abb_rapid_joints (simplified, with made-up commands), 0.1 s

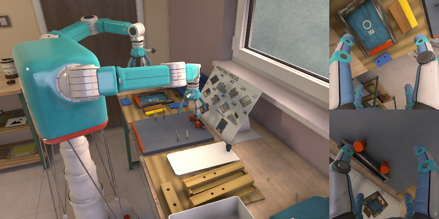R joints 83 23 -89 50 97 -75 -33, 576 -136 81, -2 -3 -100, 27 96 -3, 126, tips 0 -72 123, 72 0 123, 0 71 124, -72 0 123. L joints 88 57 -77 100 -82 86 -29, 471 211 236, 0 0 -100, 0 -100 0, 126, tips 0 73 123, 73 0 123, 0 -73 123, -73 0 123. Torso joints 464. Base. Camera -134 -1009 703, 46 75 -48, 84 -54 -3
T_ROB_R: MoveAbsJ [83.0,23.3,-89.5,49.9,96.6,-74.8,-32.6], v10, fine, tool0;
T_ROB_R: g_MoveTo 126.1;
T_ROB_R: Set_thumb [0.0,-71.5,123.2];
T_ROB_R: Set_index [71.7,0.0,123.1];
T_ROB_R: Set_middle [0.0,71.1,123.6];
T_ROB_R: Set_ring [-71.6,0.0,123.4];
T_ROB_L: MoveAbsJ [88.0,56.9,-77.1,99.8,-81.9,86.2,-29.3], v10, fine, tool0;
T_ROB_L: g_MoveTo 126.1;
T_ROB_L: Set_thumb [0.0,72.7,123.1];
T_ROB_L: Set_index [72.8,0.0,123.1];
T_ROB_L: Set_middle [0.0,-72.8,123.1];
T_ROB_L: Set_ring [-72.8,0.0,123.1];
Set_torso [463.7];
Set_base [0.0,0.0,0.0];

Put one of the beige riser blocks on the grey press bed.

T_ROB_R: MoveAbsJ [83.9,27.0,-89.0,55.4,96.4,-75.2,-29.6], v300, fine, tool0;
T_ROB_R: g_MoveTo 107.0;
T_ROB_R: Set_thumb [0.0,-59.7,123.1];
T_ROB_R: Set_index [60.2,0.0,122.9];
T_ROB_R: Set_middle [0.0,60.5,122.6];
T_ROB_R: Set_ring [-60.3,0.0,123.1];
Set_base [0.1,0.0,0.0];
